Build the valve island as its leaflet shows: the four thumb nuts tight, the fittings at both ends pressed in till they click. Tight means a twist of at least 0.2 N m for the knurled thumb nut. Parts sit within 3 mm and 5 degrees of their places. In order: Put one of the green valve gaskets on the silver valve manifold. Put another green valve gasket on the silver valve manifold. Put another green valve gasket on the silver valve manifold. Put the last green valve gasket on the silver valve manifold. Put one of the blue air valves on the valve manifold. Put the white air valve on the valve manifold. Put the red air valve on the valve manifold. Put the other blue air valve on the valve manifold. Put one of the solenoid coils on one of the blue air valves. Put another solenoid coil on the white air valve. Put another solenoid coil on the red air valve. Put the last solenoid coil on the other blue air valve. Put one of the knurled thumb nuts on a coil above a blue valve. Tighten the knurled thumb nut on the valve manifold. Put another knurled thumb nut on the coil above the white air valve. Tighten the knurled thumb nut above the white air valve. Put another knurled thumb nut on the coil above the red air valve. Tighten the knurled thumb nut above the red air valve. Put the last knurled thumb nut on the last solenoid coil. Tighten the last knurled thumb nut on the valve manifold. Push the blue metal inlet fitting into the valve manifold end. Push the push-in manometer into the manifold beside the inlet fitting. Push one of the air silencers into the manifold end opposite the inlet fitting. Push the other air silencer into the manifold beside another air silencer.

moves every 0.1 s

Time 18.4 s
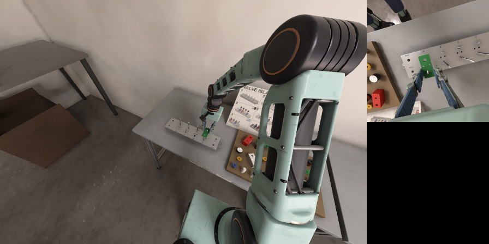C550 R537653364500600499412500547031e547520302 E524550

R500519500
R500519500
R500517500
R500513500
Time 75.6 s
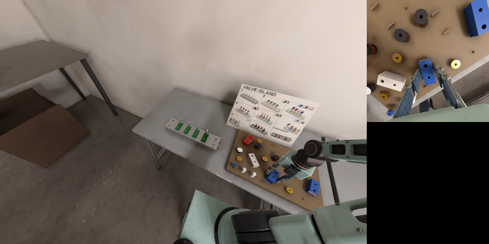C550 R617666300499600500564500423039e601522255 E524550

hold
hold
hold
hold
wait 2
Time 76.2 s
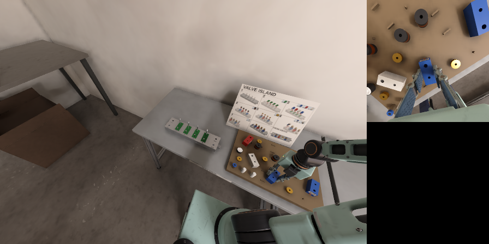C550 R617666300499600500564500423031e601522255 E524550

R500489500
R500477500
R498461501500501500500
R495452502499504500500
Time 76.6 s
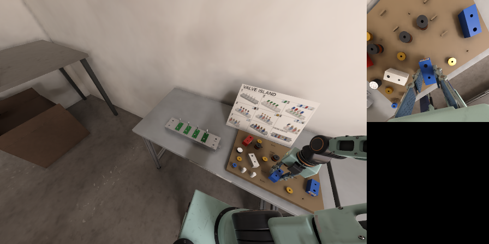C550 R617660300500600500564500423031e595517251 E524550

R490455507499509500500
R484465512500515501500
R481479515500518501500
R480491515500519501500
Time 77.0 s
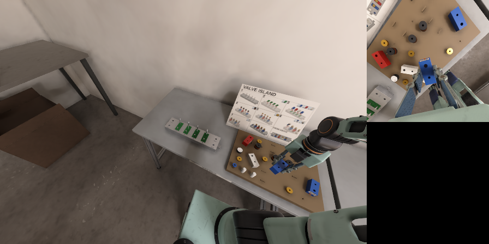C550 R611641305500600500547500412031e582509250 E524550

R481498515501519500500
R481500515501519500500
R480500515500519500500
R480500515500519500500
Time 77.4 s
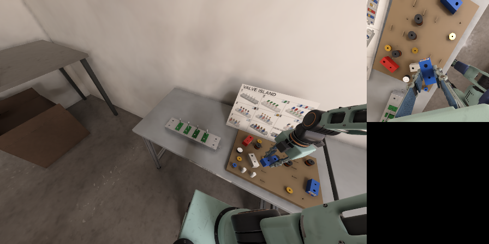C550 R603641310500600500523500403031e578507255 E524550

R480500515501519501500
R480499515501520501500
R480499515500519500500
R480500515500519500500
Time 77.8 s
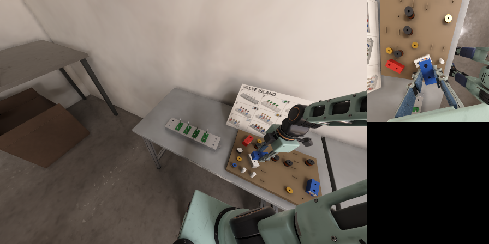C550 R594641318500600500490500400031e574507260 E524550

R480500515500519500500
R480500515500519500500
R480499515500519501500
R480500515501519501500
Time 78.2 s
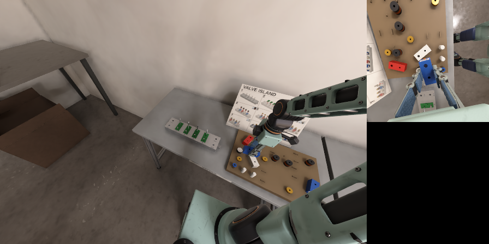C550 R585641324500600500462500407031e571507265 E524550

R480500515501520500500
R480500515500519500500
R480499514500519500500
R480500514500519501500
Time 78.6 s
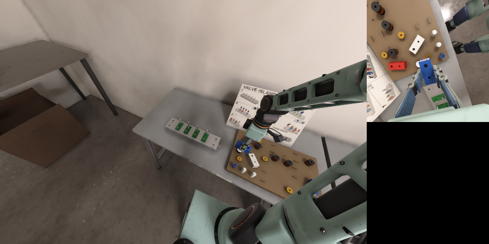C550 R576641330500600500437500422031e568507270 E524550

R480499515501519500500
R480500515500519500500
R480499515500519500500
R480499515500519501500
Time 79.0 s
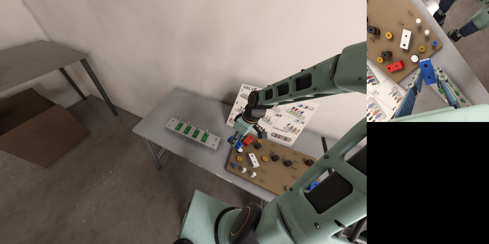C550 R568641337501600500418500443031e565508275 E524550

R480500515501520501500
R480500515501520500500
R480500514500519500500
R480499515500519500500
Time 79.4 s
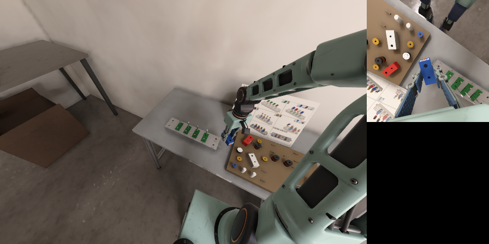C550 R559641343500600500405500470031e561509281 E524550

R480500515500519500500
R480500515500519501500
R480500515500519501500
R480499515501519500500
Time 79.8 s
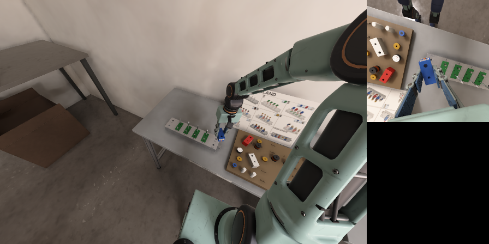C550 R551641350500600499400500499031e557511286 E524550

R480500514501519500500
R480499514500519500500
R480499515500519501500
R481500514500519500500
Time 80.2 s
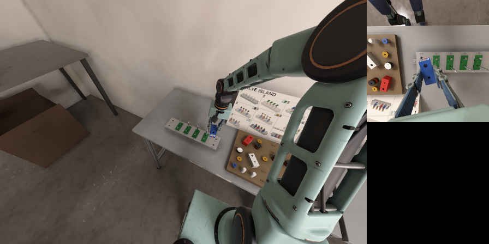C550 R543641355500600499403500524031e553513291 E524550

R482501513501517500500
R485502511501514500500
R491506507500509501500
R496508503500504501500e502505508
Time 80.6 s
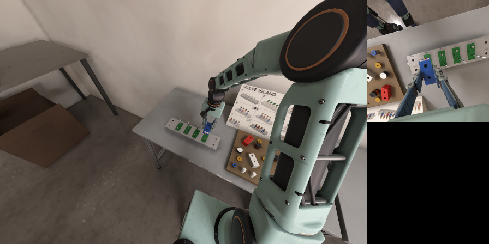C550 R536642361500600499412500547031e549515295 E524550

R499506501e503503505
Re501501502
hold
hold
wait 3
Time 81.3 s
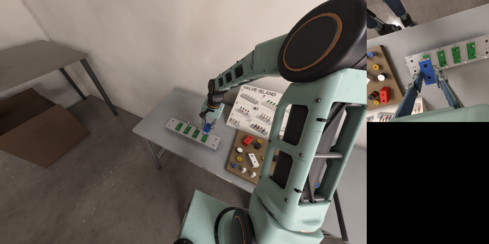C550 R535644361499600500412500548031e550516296 E524550

R500503500
R500507500
R500508500
R500506500
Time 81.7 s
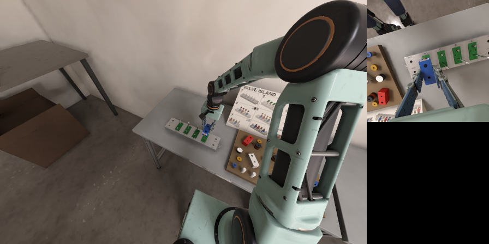C550 R535647361499600500412500548031e550517298 E524550

R500503500
hold
hold
R500508500
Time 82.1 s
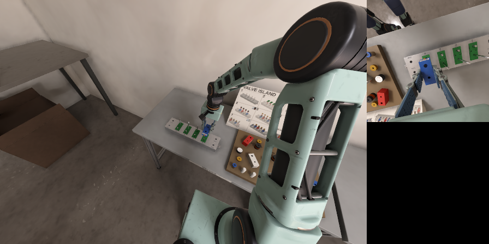C550 R535648361499600500412500548031e550517298 E524550

R500517500
R500523500
R500522500500500499500
R500519500
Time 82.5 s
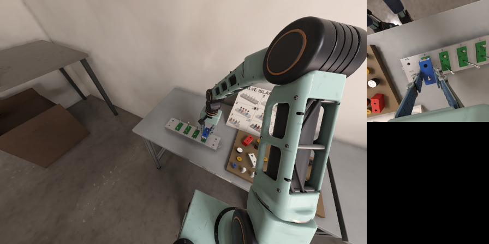C550 R535657361500600499412501548031e549521303 E524550

R500514500
R500511500
R500510500
R500509500
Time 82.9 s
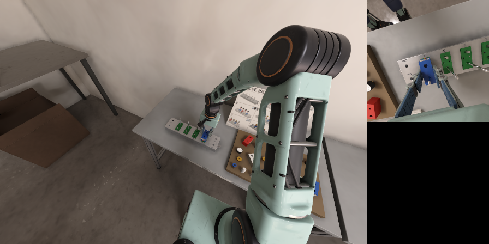C550 R535662361500600499412501548031e549524306 E524550

R500507500
R500504500
hold
hold
R500500500500500500514
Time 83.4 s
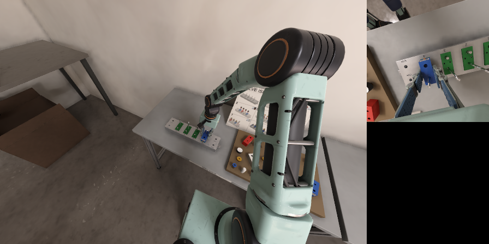C550 R535664361500600499412501548031e548525308 E524550

R500500500500500500510
hold
hold
hold
hold
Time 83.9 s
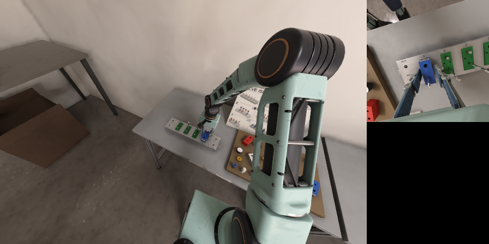C550 R535664361500600499412501548041e548525308 E524550

R500491500
R500479500
R500465499
R502457498500503500500
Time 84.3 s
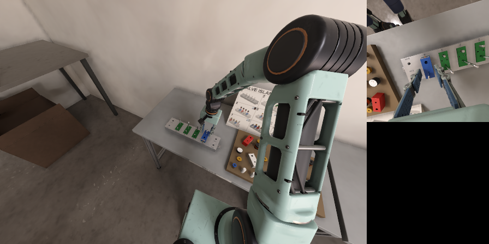C550 R535653361500600500412500548041e549521303 E524550

R510463494500513500500
R519476488499525500500
R527489483499536501500
R531497481500541501500
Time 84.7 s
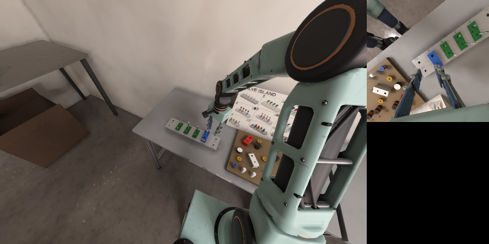C550 R543644356500600499433500575041e549514293 E524550

R533500481500543500500
R533500480500544499500e504494487
R532500480500544500500e504494488
R533500479500544500500e502495489
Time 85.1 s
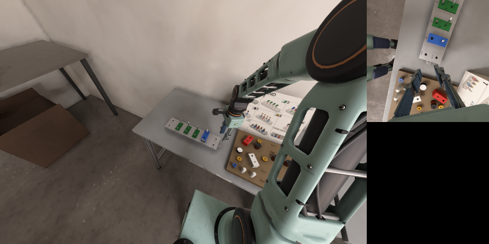C550 R558643347499600500501500600041e550510287 E524550

R534500479500544500500
R533501479499544500500
R533500480499544500500
R532500480499543499500
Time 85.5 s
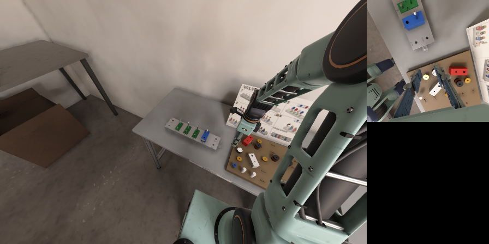C550 R573643338499600500563500578041e551508283 E524550

R533501479499544499500
R535504478500544500500
R538509477500541500500
R539516476499537499500
